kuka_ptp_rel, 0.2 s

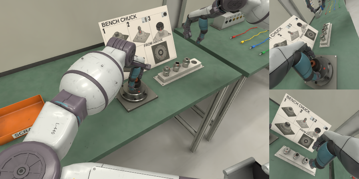R joints 134 40 -75 106 72 -86 54, 775 -68 212, 0 0 -100, 98 20 0, 45, tips 21 25 153, 30 91 155, 6 91 154. L joints 147 67 -105 114 95 -53 5, 711 254 87, 1 1 -100, -74 67 0, 66, tips 22 -15 153, 30 -101 154, 6 -101 154. Torso joints 283. Camera 111 528 669, 66 -30 -69, -39 -92 3

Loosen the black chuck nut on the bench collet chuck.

R: GRIP(45.1)
L: PTP_REL {A1 -3.50, A2 -1.41, A3 3.44, A4 -4.95, A5 12.24, A6 -3.41, A7 -21.99}
L: GRIP(62.8)
L: SET_thumb({thumb_x 0.1, thumb_y -2.2, thumb_z 0.0})
L: SET_index({index_x 0.0, index_y 2.9, index_z 0.0})
L: SET_middle({middle_x 0.0, middle_y 2.1, middle_z 0.1})
